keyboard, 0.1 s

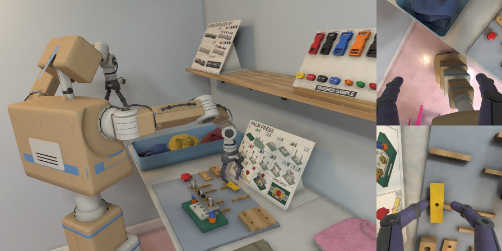R 135 671 1226, 0 100 0, -89 -1 -46, 40, tips 0 -29 146, 0 28 146. L -403 337 1460, 0 100 0, 84 0 -55, 126, tips 0 75 146, 0 -74 147. Base. Camera 1497, -3 30 95, 99 10 0

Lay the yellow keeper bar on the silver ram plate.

R> d1 f1 w1
